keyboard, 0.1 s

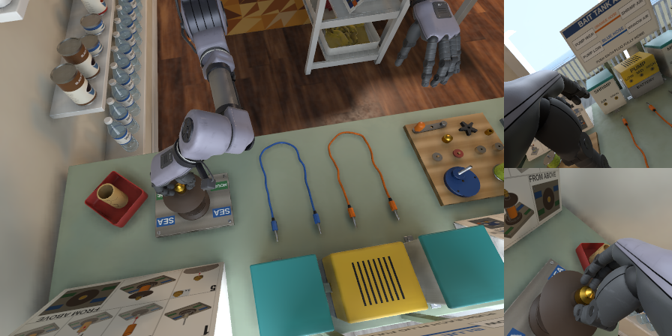R -200 591 223, 0 100 1, -99 1 -17, 29, tips 14 24 124, 22 68 125, 5 68 125, -12 42 60, -27 39 54. L 358 473 462, -2 92 -39, -19 38 90, 96, tips 15 12 123, 26 -105 124, 5 -106 125, -16 -106 122, -40 -102 103. Base. Camera 740, -4 91 42, 100 4 0

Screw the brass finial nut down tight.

R> q12 ring 0 0 2
